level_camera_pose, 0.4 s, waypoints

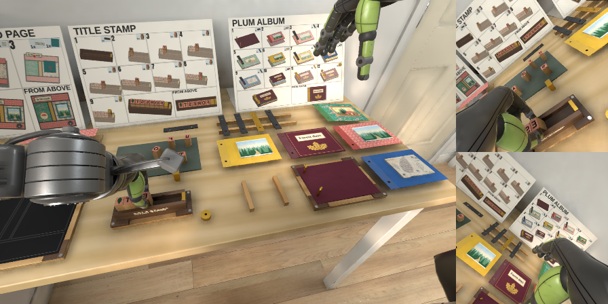R 200 139 392, 0 100 0, -28 0 96, 96, tips 15 -12 123, 21 106 124, 4 106 125, -13 107 122, -28 104 102. L -171 361 257, 1 100 0, 19 0 -98, 7, tips 16 -30 124, 16 -60 126, 6 -45 63, -10 -43 55, -22 -42 51. Base. Camera 416, 0 68 73, 100 0 0
R550535348500600500472500596096t500500500i500500500m500500500r500500500l500500500 L457590314501600500519500402007t500500500i500500500m500500500r500500500l500500500 B500500500

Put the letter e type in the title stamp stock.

L457591314500600499519499402000t501483495i503516494m500501500l501500500 B500499500
